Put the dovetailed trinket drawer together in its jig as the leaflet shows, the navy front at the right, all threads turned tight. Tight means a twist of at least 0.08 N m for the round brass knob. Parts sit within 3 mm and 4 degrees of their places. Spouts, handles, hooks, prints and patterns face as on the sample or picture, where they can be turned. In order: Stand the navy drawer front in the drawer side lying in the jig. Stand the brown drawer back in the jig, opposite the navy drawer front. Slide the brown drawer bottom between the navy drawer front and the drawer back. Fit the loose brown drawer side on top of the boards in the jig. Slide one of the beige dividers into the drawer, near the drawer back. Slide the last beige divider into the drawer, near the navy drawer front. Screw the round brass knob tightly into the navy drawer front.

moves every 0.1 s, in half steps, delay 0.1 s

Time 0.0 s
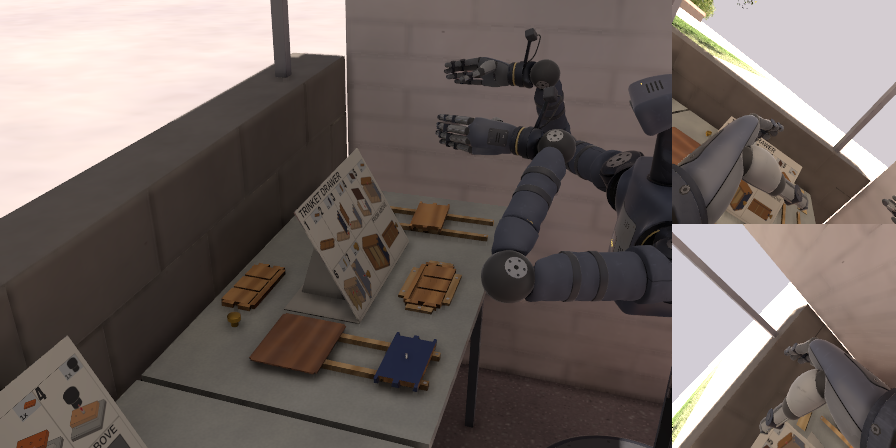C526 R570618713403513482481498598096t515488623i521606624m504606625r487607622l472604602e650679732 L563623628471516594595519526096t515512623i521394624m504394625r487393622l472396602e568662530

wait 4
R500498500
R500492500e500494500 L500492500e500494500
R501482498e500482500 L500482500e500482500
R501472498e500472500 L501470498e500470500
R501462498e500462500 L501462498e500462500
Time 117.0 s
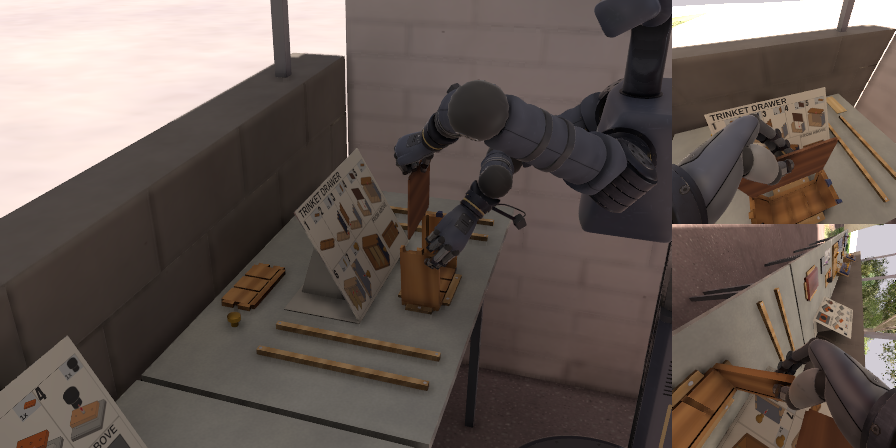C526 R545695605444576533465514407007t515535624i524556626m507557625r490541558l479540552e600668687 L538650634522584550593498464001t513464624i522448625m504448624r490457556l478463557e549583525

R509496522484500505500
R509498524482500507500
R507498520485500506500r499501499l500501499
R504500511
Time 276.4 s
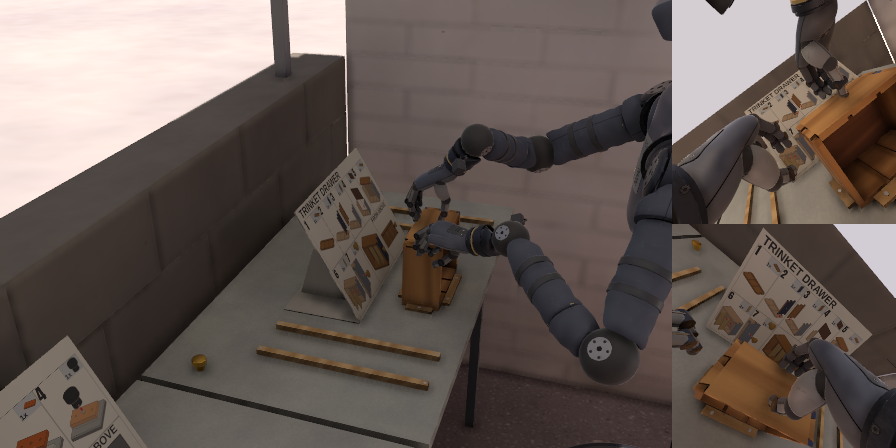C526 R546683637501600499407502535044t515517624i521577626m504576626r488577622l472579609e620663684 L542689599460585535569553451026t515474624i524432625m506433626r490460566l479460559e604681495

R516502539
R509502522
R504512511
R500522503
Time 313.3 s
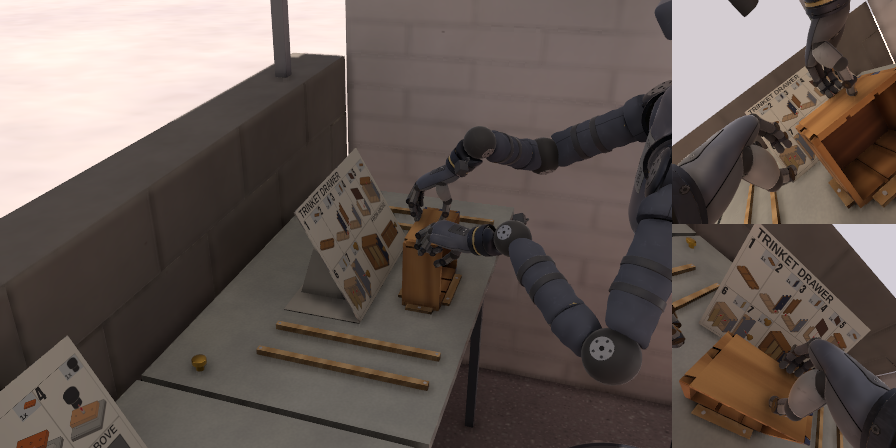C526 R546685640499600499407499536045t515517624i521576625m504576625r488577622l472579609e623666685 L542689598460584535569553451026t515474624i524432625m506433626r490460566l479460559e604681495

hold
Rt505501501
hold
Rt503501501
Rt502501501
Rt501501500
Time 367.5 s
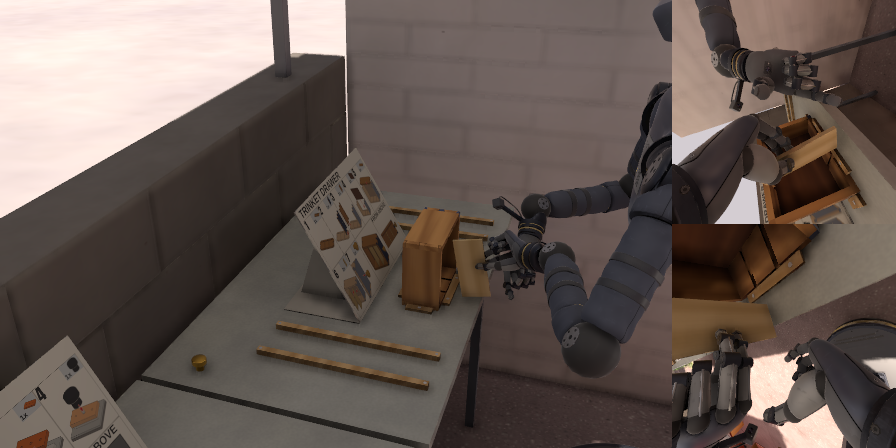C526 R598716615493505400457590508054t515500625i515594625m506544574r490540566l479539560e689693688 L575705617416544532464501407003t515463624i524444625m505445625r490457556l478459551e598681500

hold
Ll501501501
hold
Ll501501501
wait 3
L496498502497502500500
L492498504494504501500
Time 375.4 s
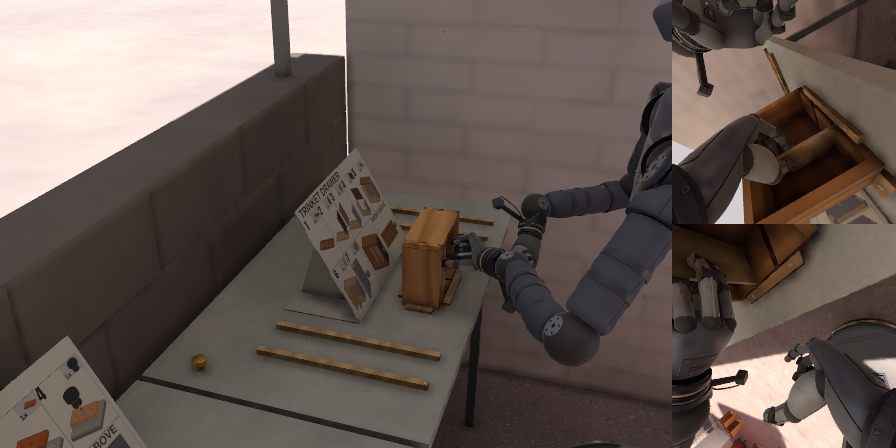C526 R598716615493505400457590508054t515500625i515594625m506544574r490540566l479539560e689693688 L552707626411525539458493409003t516463624i524444625m505445625r490457556l479461553e591680507

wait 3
Lt500492497i499504499m500504498l500501501
Lt501500500i500501500m500501500l500500501
Lt500502500i500499500m500499500l500499500
Lt500503500i500497500m500497500l500499500
Lt499503500i500496500m500496500
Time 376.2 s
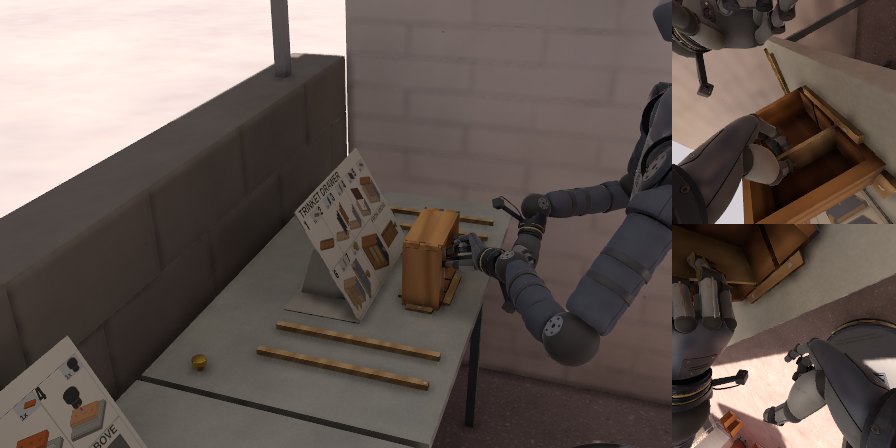C526 R598716615493505400457590508054t515500625i515594625m506544574r490540566l479539560e689693688 L553707626411525539458493409006t517465624i525443626m505444625r490457556l478460553e592681507

Lt499506500i500493500m500492500r500501502l501500501
Lt499505500r500502506l501501503
Li499496500r500501504l501502503
Lm501498500r500503504l501501503
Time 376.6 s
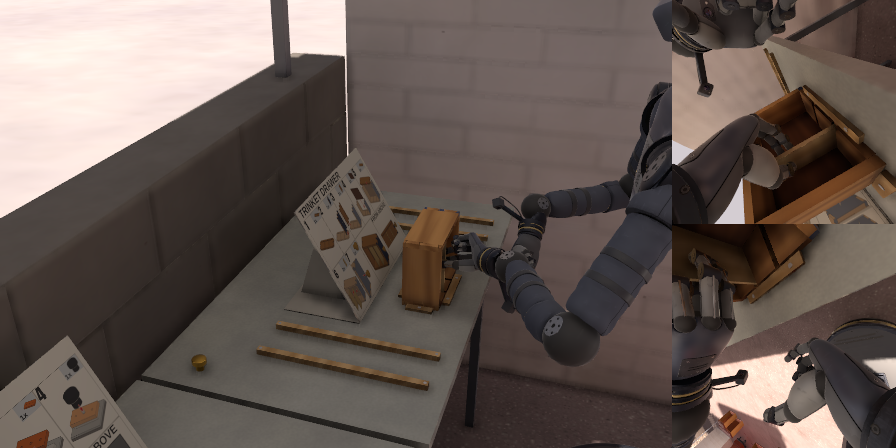C526 R598716615493505400457590508054t515500625i515594625m506544574r490540566l479539560e689693688 L552707626411525539458493409019t516470624i525436626m505437625r490458560l479461555e592681507

Lr500502504
Lr500501505l500500502
hold
Ll500500501
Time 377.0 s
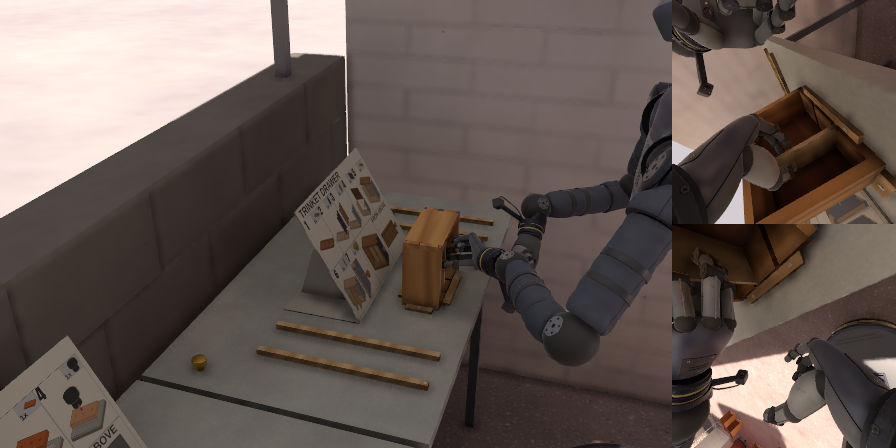C526 R598716615493505400457590508054t515500625i515594625m506544574r490540566l479539560e689693688 L552707626411525539458493409020t515471624i524435626m506435625r490460565l479462558e592681507

Ll500499501
hold
hold
R506496545511506496500 L511498496
R515492591522514494500 L520498493
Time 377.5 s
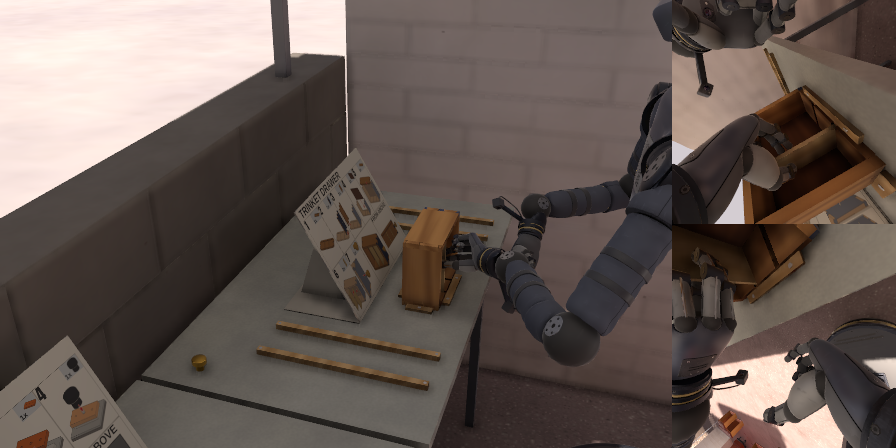C526 R598716618491509401459590512054t515500625i515594625m506544574r490540566l479539560e690691690 L553707625411525539458493409021t515471624i524435626m506435625r490460566l478461559e592681507

R518490606525516494500 L523500492
R517490605525518494500 L523500492
R515490604526518495500 L522500491
R515492601525516494500 L520500490
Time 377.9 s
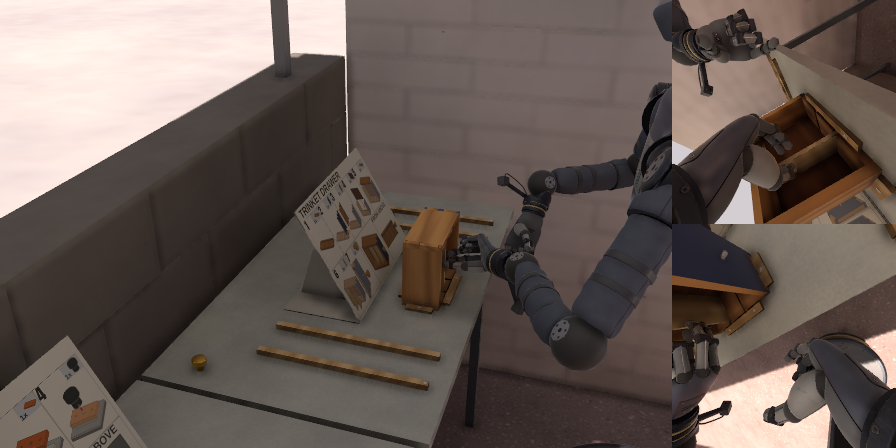C526 R602714642479529407466588535054t515500625i515594625m506544574r490540566l479539560e698679702 L558707624411525539458493409021t515471624i524435626m506435625r490460566l478461559e595682505

R515492601525516494500 L521500486
R515490601525518494500 L522500481e507494480
R516490602525518494500 L515500474e506488475
R515492601525516494500 L510498467e513488470
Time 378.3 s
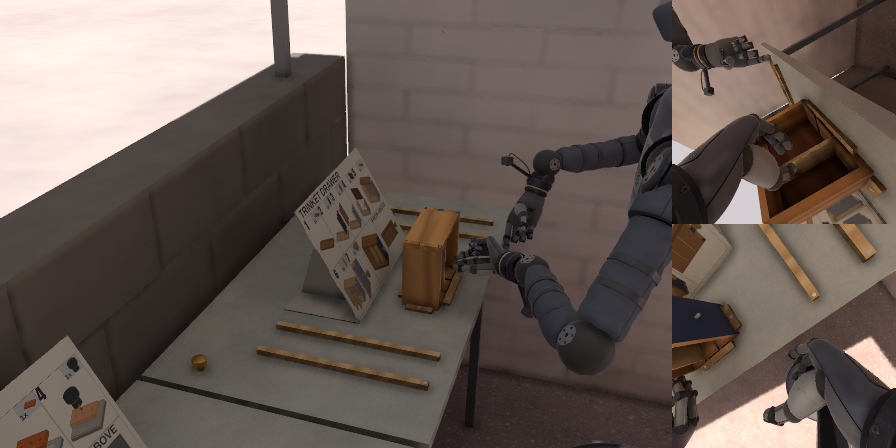C526 R604713663470545416475582552054t515500625i515594625m506544574r490540566l479539560e703670709 L562707620411525539458493409021t515471624i524435626m506435625r490460566l478461559e596681502

R513492600526516492500 L508500463e518488466
R513492600526518492500 L508500463
R515492601526518495500 L508500463
R515492601526518495500 L508500463
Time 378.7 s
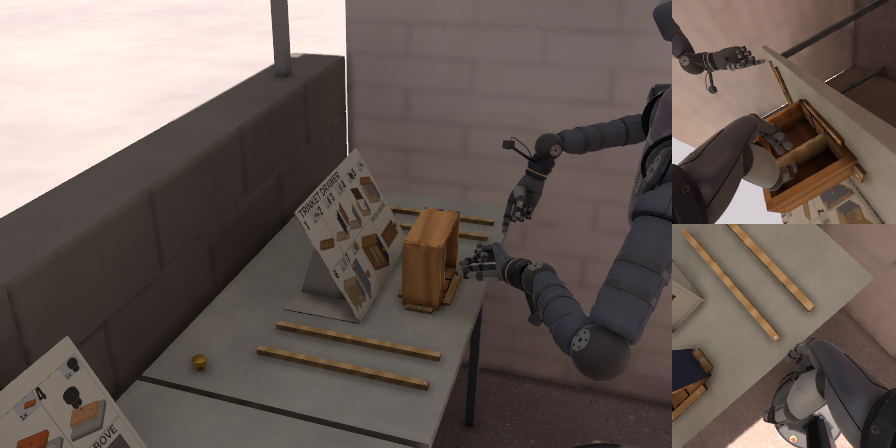C526 R607712686463562431488570570054t515500625i515594625m506544574r490540566l479539560e707657715 L564707612411525539458493409021t515471624i524435626m506435625r490460566l478461559e600678495

R515492601525518494500 L508500463
R513492600525516494500 L508500463
R513492600526516492500 L506502462
R513492600526518492500 L506500465
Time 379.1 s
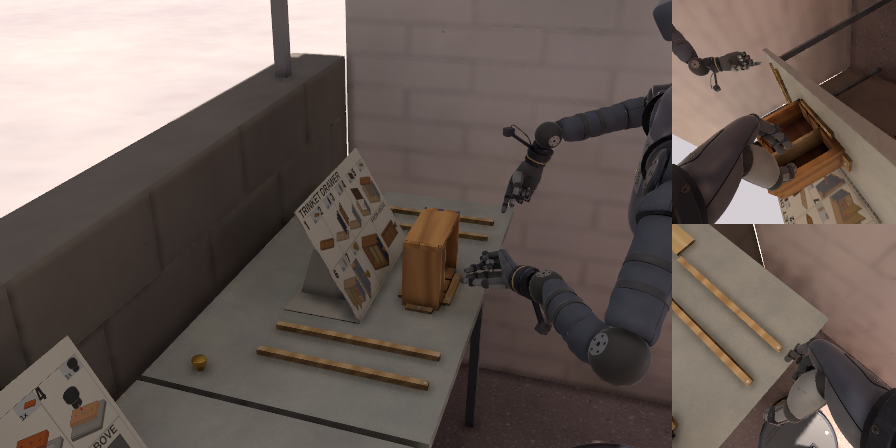C526 R610711709459576449500556583054t515500625i515594625m506544574r490540566l479539560e709646719 L566707604411525539458493409021t515471624i524435626m506435625r490460566l478461559e604675487

R513492600526518495500 L505500476
R515494601526518495500 L502500487
R513494600526518492500
R513492600526518492500
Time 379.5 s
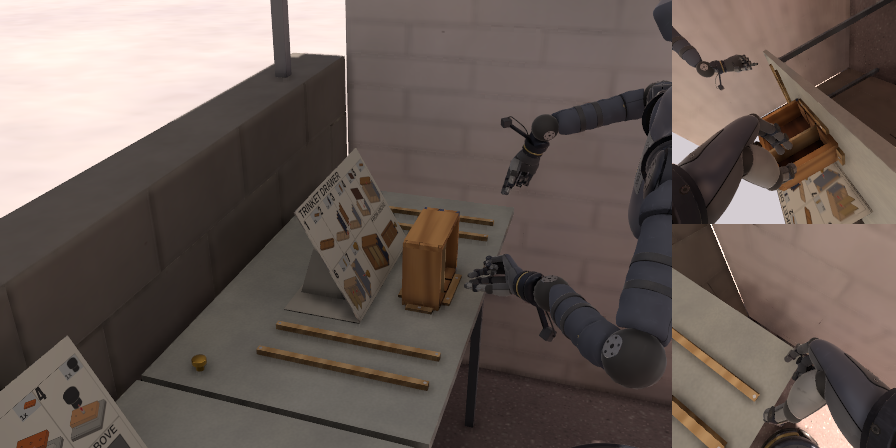C526 R613710733457586471515538591054t515500625i515594625m506544574r490540566l479539560e709641720 L566707599411525539458493409021t515471624i524435626m506435625r490460566l478461559e608672482

R513494600525518494500
R511496598526518495500
R511494598528518493500
R512494594525516494500
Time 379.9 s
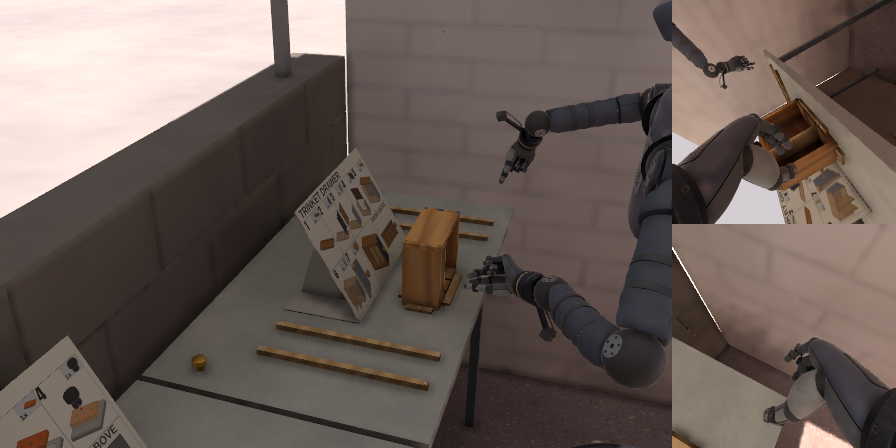C526 R616708756459591495529519594054t515500625i515594625m506544574r490540566l479539560e707644720 L566707599411525539458493409021t515471624i524435626m506435625r490460566l478461559e608672482

R508496566518512496500
R504500535510508497500
hold
R499500502503500500500
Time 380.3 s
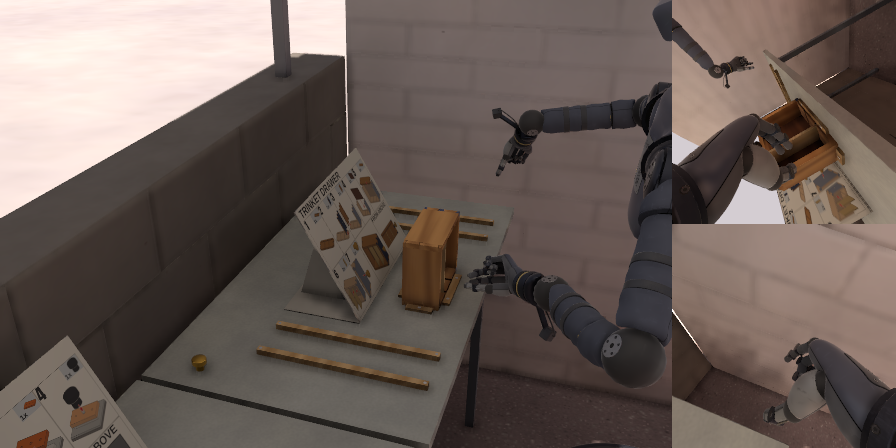C526 R618708769462592508537507593054t515500625i515594625m506544574r490540566l479539560e704649719 L566707599411525539458493409021t515471624i524435626m506435625r490460566l478461559e608672482

hold
hold
hold
B507500506
B519500515
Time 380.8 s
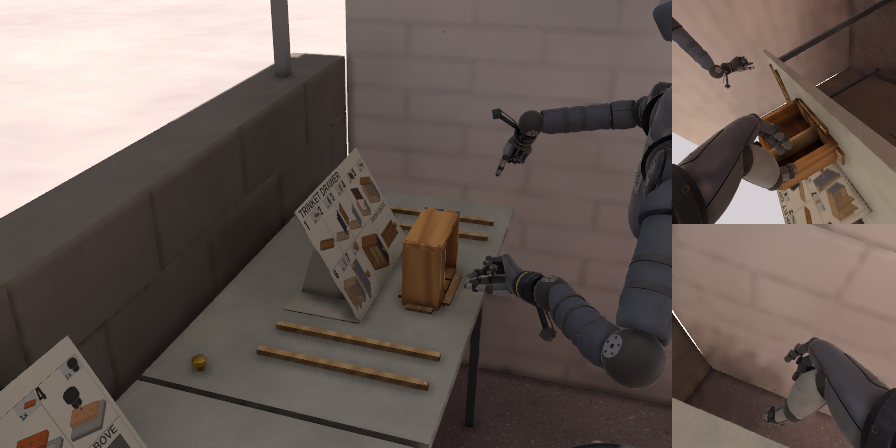C526 R618708769463592508537506593054t515500625i515594625m506544574r490540566l479539560e704650719 L566707599411525539458493409021t515471624i524435626m506435625r490460566l478461559e608672482

B531501526
R489504502 B542501535
L491504498 B551502541
B558502546
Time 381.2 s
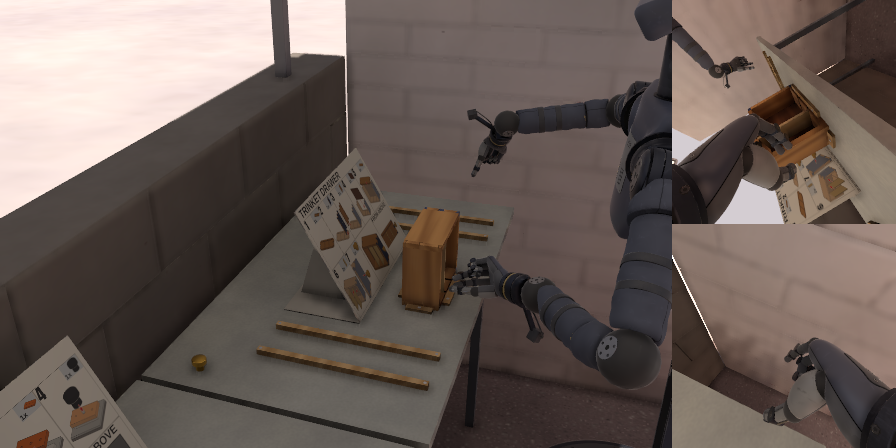C526 R593708769462592506530507595054t515500625i515594625m506544574r490540566l479539560e682650725 L554707595409525532465493407021t515471624i524435626m506435625r490460566l478461559e603672482

R497500498 B561503549
B561503549
B558503547
B553502542
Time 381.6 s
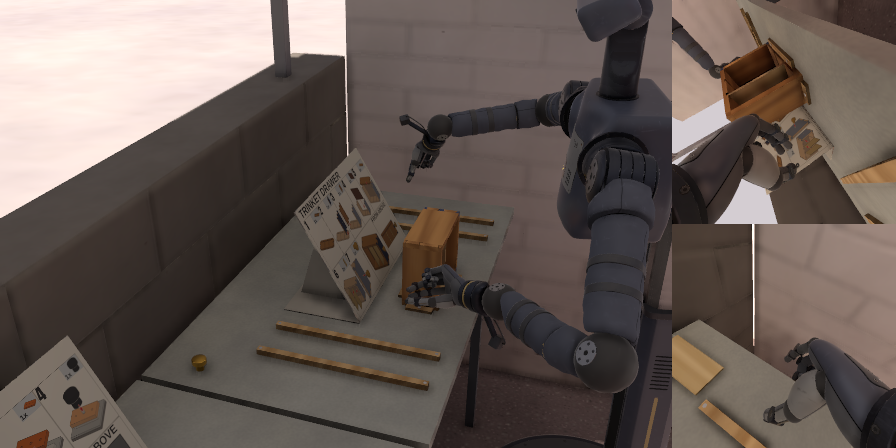C526 R534708760462592499513507599054t515500625i515594625m506544574r490540566l479539560e624650732 L525707583405525516481493402021t515471624i524435626m506435625r490460566l478461559e593672478

B545502535
R507496500 L504498501500500500500 B535501528
B524501518
R509496502 B511500508
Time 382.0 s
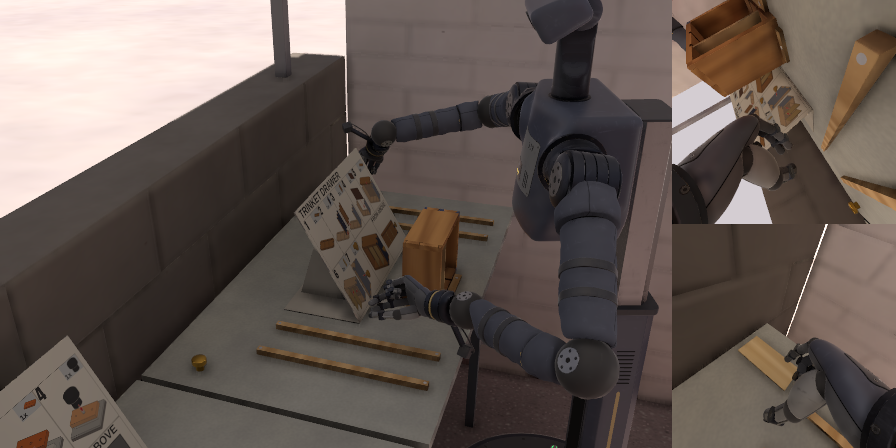C526 R501708751462593496504506600054t515500625i515594625m506544574r490540566l479539560e599650732 L509707573404526507491493401021t515471624i524435626m506435625r490460566l478461559e588672476

hold
hold
hold
hold
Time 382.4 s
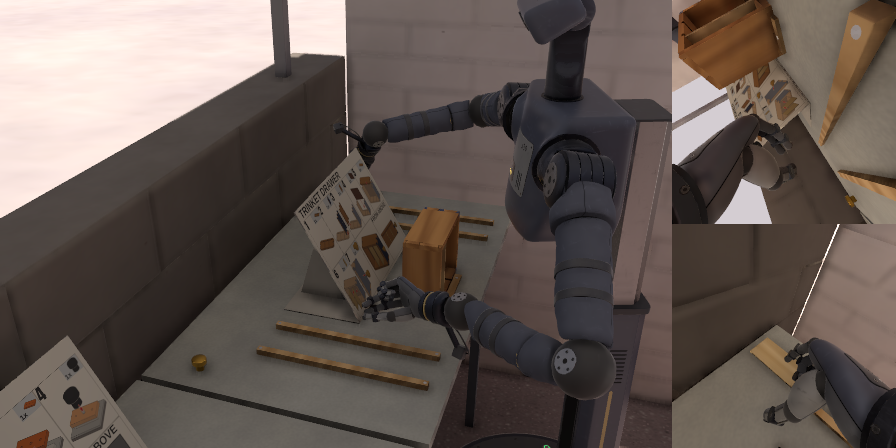C526 R498708750462592495503506600054t515500625i515594625m506544574r490540566l479539560e595650732 L508707572403525506492493401021t515471624i524435626m506435625r490460566l478461559e586672476

hold
hold
hold
R498514523500512493500t500501500i500498500
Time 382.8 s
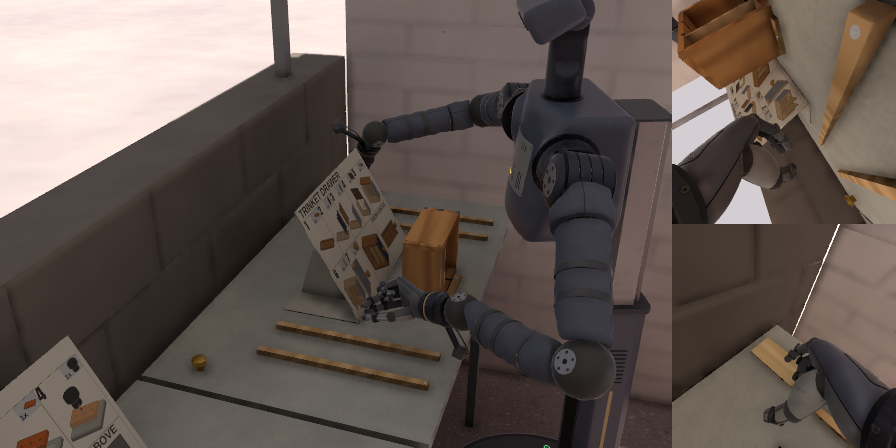C526 R497708749462592495502506600054t515500625i515594625m506544574r490540566l479539560e595650732 L507707572403525506492493401021t515471624i524435626m506435625r490460566l478461559e587672476

R491530548502522487500t501506498i500491492
R485538554502526484500t501510491i500490490
R488538553502528484500t500508491i500495492
R490536553502526484500i500499496
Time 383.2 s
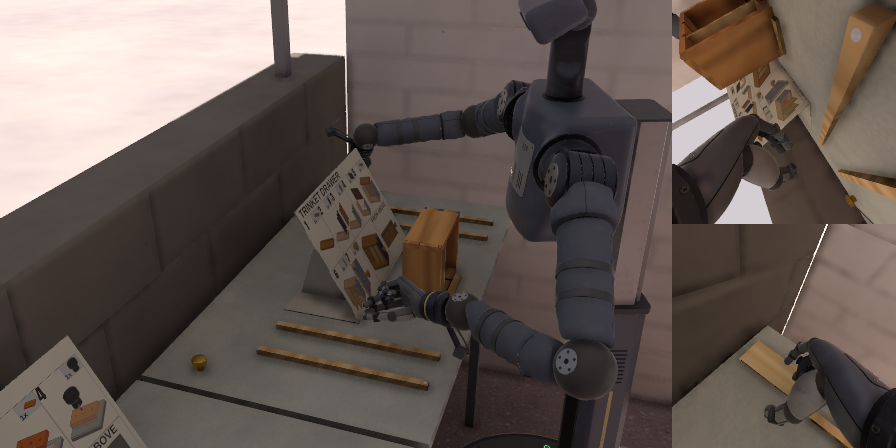C526 R496713758469595500516505599043t516506623i515584619m506544574r490540566l479539560e587658728 L508707572403525506492493401021t515471624i524435626m506435625r490460566l478461559e587672476

R490534550504524485500t499500499i500499499
R492524534504518488500t500500498i500500499
R496512519502510494500t499500499
R498504509501506498500t500500498
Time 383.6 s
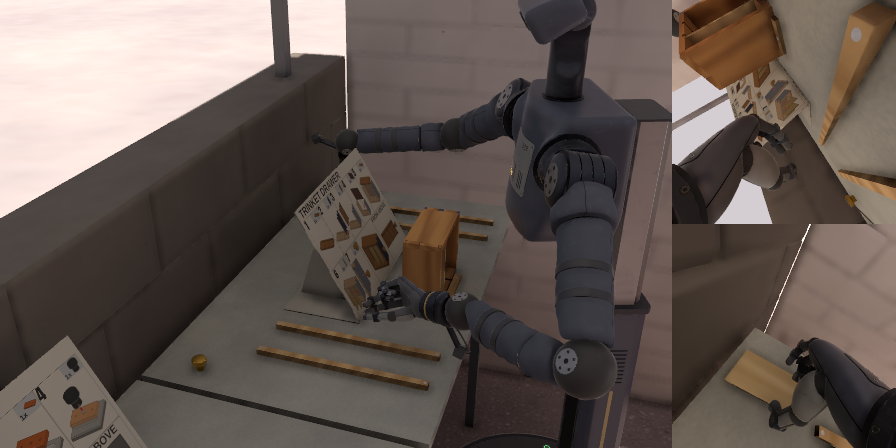C526 R494720768481598506533501594039t515509616i515583616m506544574r490540566l479539560e573663721 L508707572403525506492493401021t515471624i524435626m506435625r490460566l478461559e587672476

hold
hold
hold
R500514500500502500500
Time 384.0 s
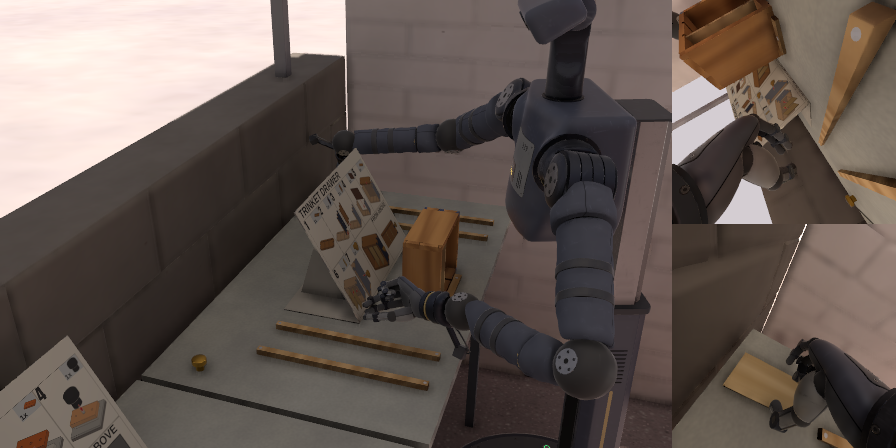C526 R494721769482598507536500593039t515510614i515584615m506544574r490540566l479539560e571663720 L508707572403525506492493401021t515471624i524435626m506435625r490460566l478461559e587672476

R500528500500504500500
R500530500
R500524500
R500520500
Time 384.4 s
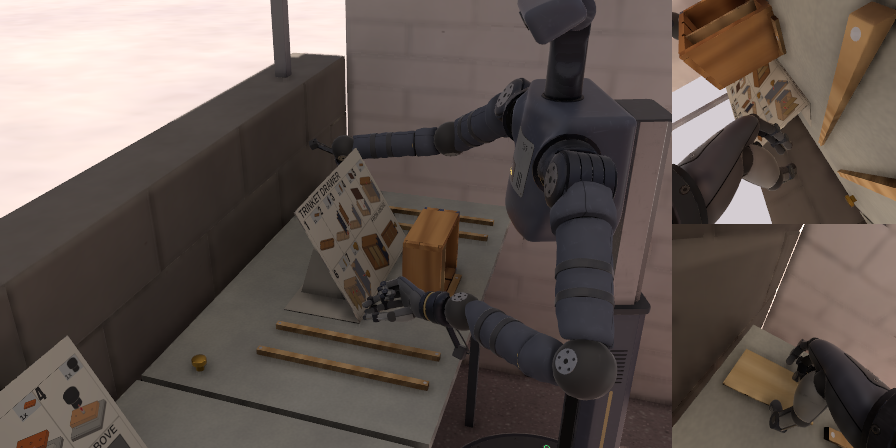C526 R494726770482598507538500593039t515510614i515584615m506544574r490540566l479539560e569665717 L507707572403525506492493401021t515471624i524435626m506435625r490460566l478461559e587672476

R500514500
R500510500
R500508500
hold
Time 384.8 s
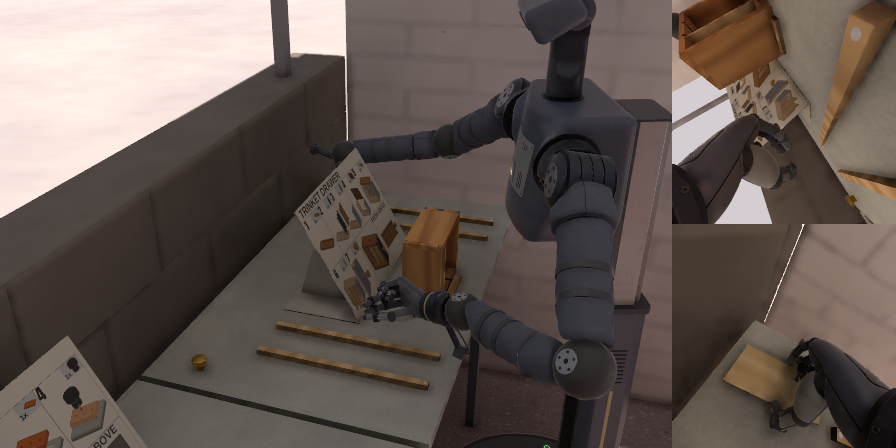C526 R494729770482598507537500593039t515510614i515584615m506544574r490540566l479539560e569666717 L508707572403525506492493401021t515471624i524435626m506435625r490460566l478461559e587672476

hold
R501502498i500499500
R500504500
hold
Rt500501500
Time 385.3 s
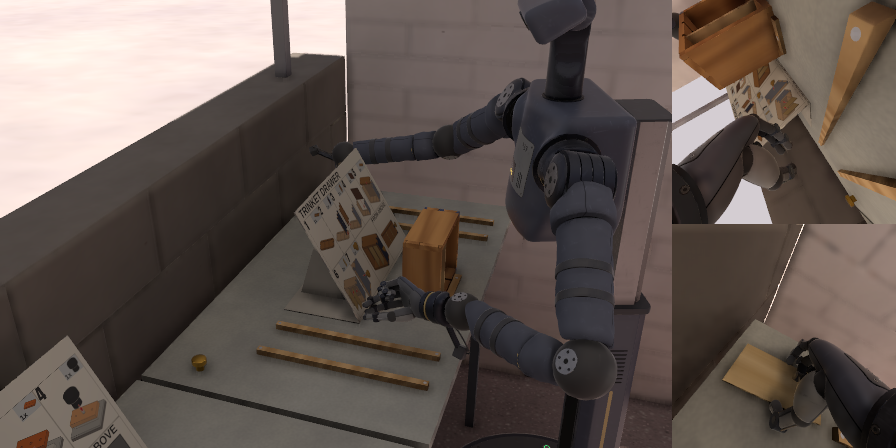C526 R494730770482598507537500593040t515509614i515584615m506544574r490540566l479539560e569666716 L508707572403525506492493401021t515471624i524435626m506435625r490460566l478461559e587672476

hold
Ri499499501
Rt500503500i500497500
Rt500506499i500493499m500500498r500500499l500500498
Rm500500497r500500497
Rt500505500l500500498
Rm500500498r500500497l500501498
Rm500500498
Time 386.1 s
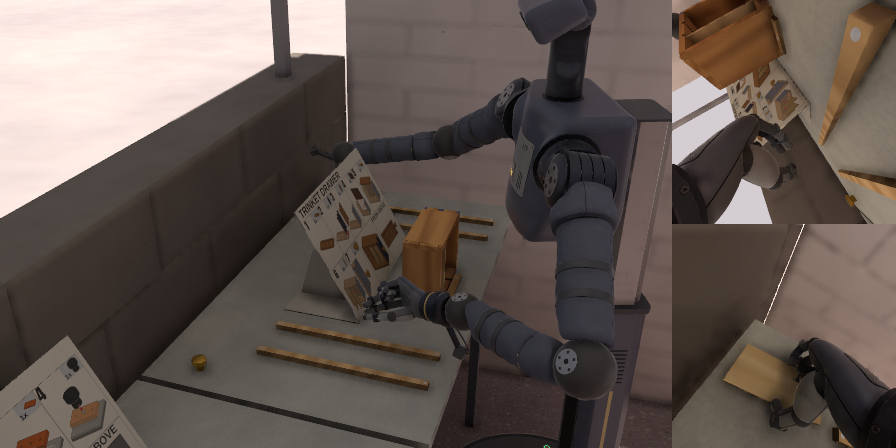C526 R494730770482598507537500593037t515511614i515583615m506544571r490540564l479539558e568666716 L508707572403525506492493401021t515471624i524435626m506435625r490460566l478461559e587672476

Rl500501498
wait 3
R501502498
R501498498
R500492500
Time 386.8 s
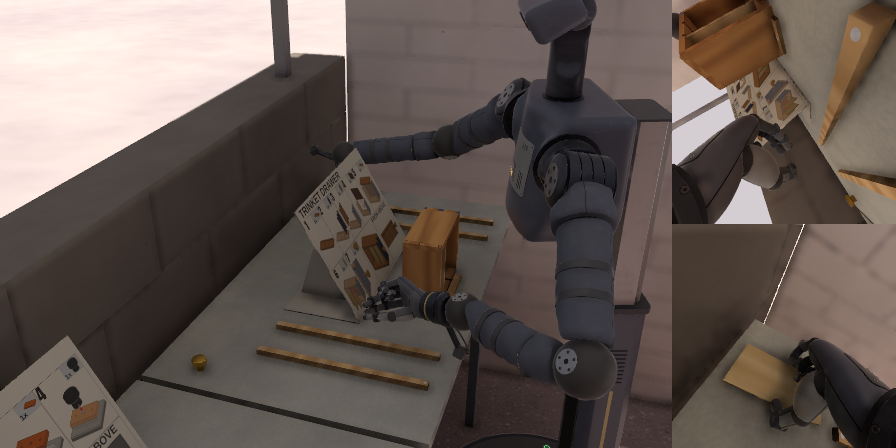C526 R494730769482598507537500593037t515511614i515583615m506544570r490540562l478540556e569666717 L508707572403525506492493401021t515471624i524435626m506435625r490460566l478461559e587672476

R500486500
R500480500t500506499i501494499m500500499r500501499
R502476501
R502470501t500508499i502492499m500500498r500501498l500500499
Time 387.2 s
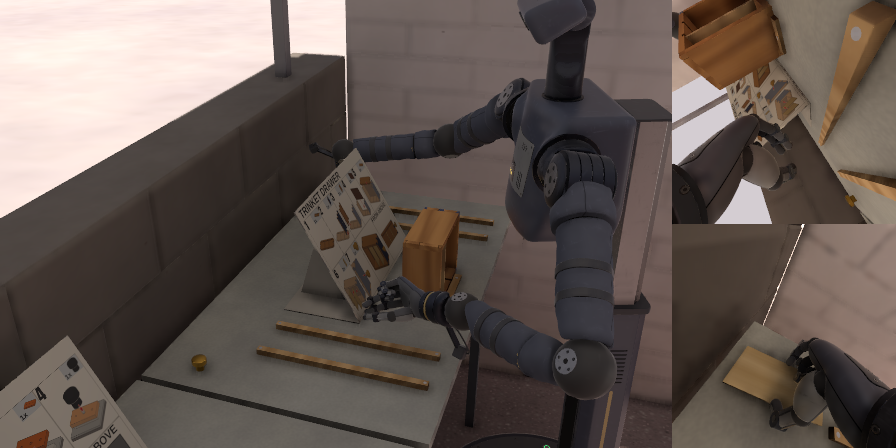C526 R494727769482598507537500593037t515511614i515582615m506544569r490541562l478540556e569666717 L507707572403525506492493401021t515471624i524435626m506435625r490460566l478461559e587672476

R500468500
R500480500t500510498i501490498m500500498l500500498
hold
Rt501512498i501489498m500501498r500501498l501501498
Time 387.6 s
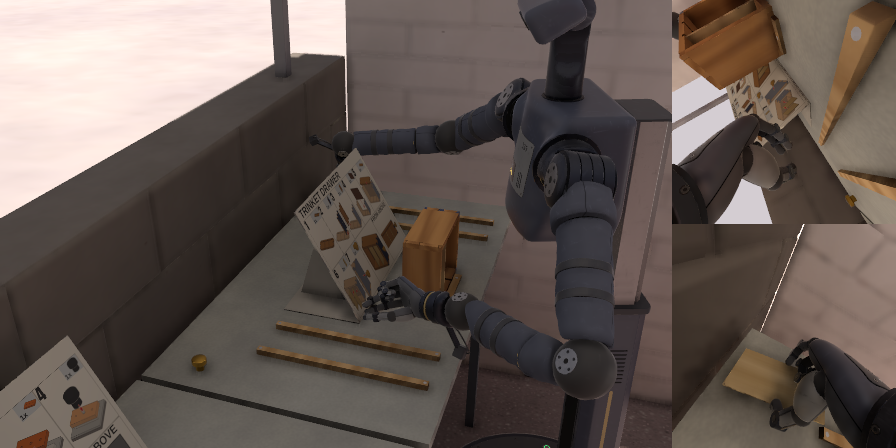C526 R494722769482598507537500593037t515511614i516582615m506544567r490541560l478540554e571664719 L508707572403525506492493401021t515471624i524435626m506435625r490460566l478461559e587672476

Ri501488498
R501494496500498500500t500514498i501487497m500501498l500501499 L500498503
R506464472494492505500e534482525 L504484515505502496500
R514430448486486512500t501515498i502485497m500500498r499501498l500500499 L506470529510502493500
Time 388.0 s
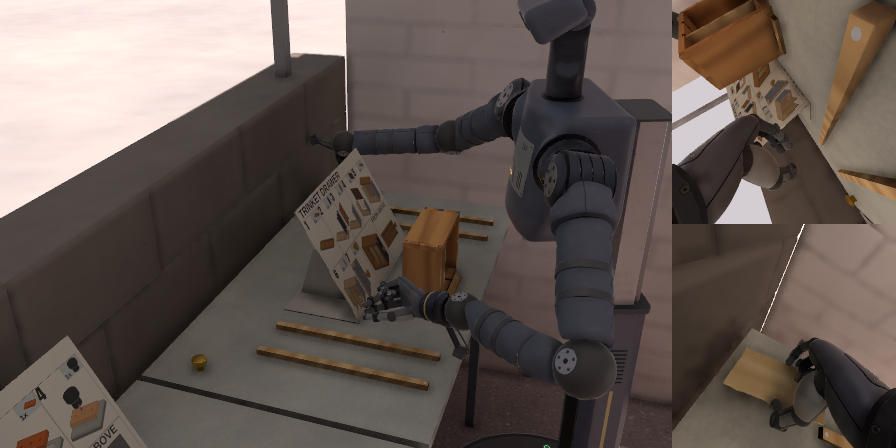C526 R494721769482598507537500593038t515511614i515582615m506545565r490542558l479541553e571664719 L507707572403526506492493401021t515471624i524435626m506435625r490460566l478461559e586672476

R518416436483480512500 L506464535512502491500
R516414432483480512500 L506464535512504491500
R513414432482480514500 L505464534512504491500
R513416432480480513500 L502464534512502491500
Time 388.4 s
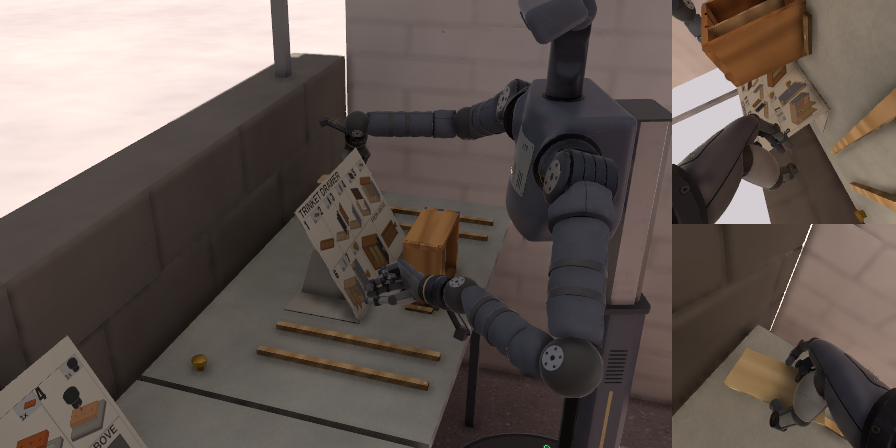C526 R497704756473596494524513596038t515511614i516582615m506545563r490543557l478541552e585656728 L509700579405531510490502401021t515471624i524435626m506435625r490460566l478461559e581672477

R515416434480480513500e547438528 L504464535512504491500
R516416435482480514500 L506464535513504492500
R515414434482480514500 L506464535513502492500
R513414432482480514500 L506464535512502491500
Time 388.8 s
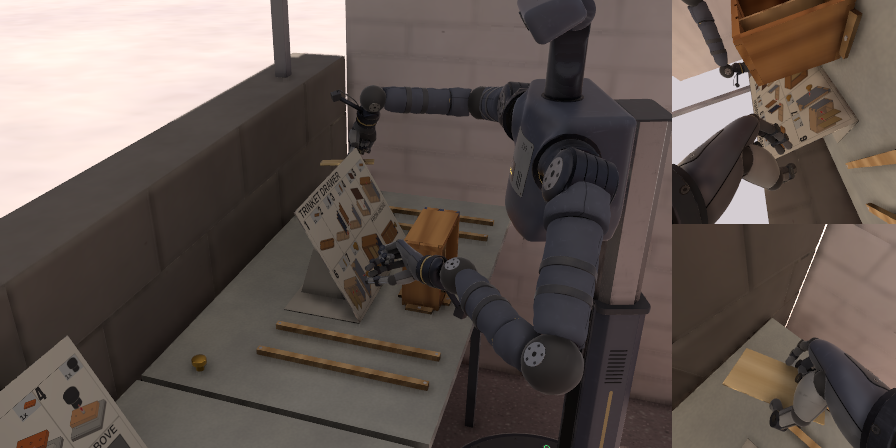C526 R500686741465591477508527596038t515511614i516582615m506545563r490543557l478541551e595643734 L510692587408536516488512401021t515471624i524435626m506435625r490460566l478461559e575673480

R513416432483480512500 L504464535512504491500
R512420434483478512500 L504464535512504491500
R511424428481478516500 L504466535512504491500
R509430422482478517500 L505466534512504491500
